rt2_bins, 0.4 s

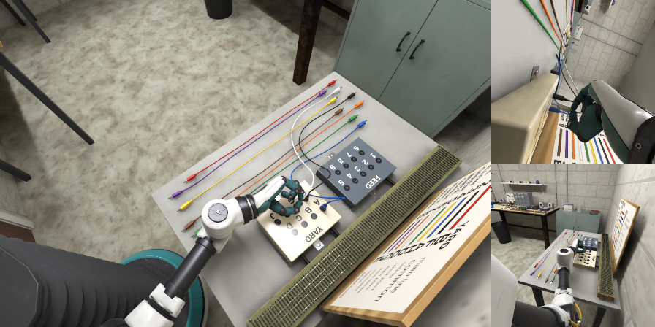R 537 -479 87, 21 -93 -29, 97 16 16, 0, tips 16 38 106, 19 52 108, 7 45 62, -10 43 55, -22 42 50. Base. Camera 292 -471 694, 40 25 -88, 45 -89 -5

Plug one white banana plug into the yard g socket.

0 128 129 123 126 130 128 255 128 128 128 128 128 128 128 128 128 128 128 128 128 128 128 128 128 128
